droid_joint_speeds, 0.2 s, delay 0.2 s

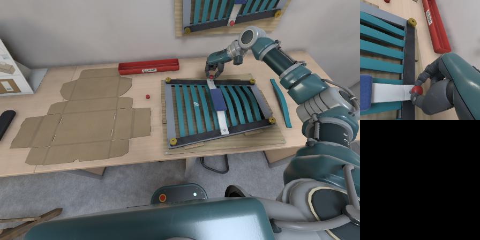R joints 64 50 -60 77 95 -67 -42, 617 -215 64, -1 0 -100, 50 87 0, 4, tips 15 33 124, 18 59 125, 6 45 62, -10 43 56, -22 42 51. Torso joints 600. Base. Head -6 60. Camera 120 -11 535, 49 -5 -87, -10 -100 0

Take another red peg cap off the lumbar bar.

[0.22, -0.26, -0.20, 0.15, -0.18, 0.07, 0.49, 1.00, 0.000, 0.000, 0.000, 0.000, 0.000, 0.000, 0.000, 0.000, 0.000, 0.000, 0.000, 0.000, 0.000, 0.000, 0.000, -0.007, 0.000, 0.000, 0.00, 0.00, 0.00]
